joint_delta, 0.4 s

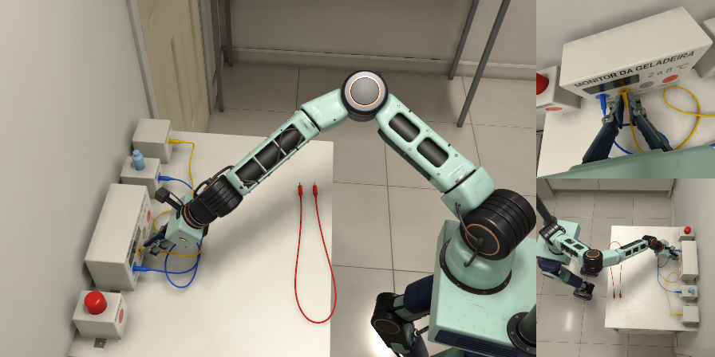R joints -148 -67 -117 91 -105 38 -116, 745 102 67, 63 12 -77, 18 -98 0, 10. Torso joints 361. Base. Camera 295 728 1184, 17 -62 -77, -96 -27 1

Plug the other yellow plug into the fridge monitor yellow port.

R484487497464509496478490 B500500500
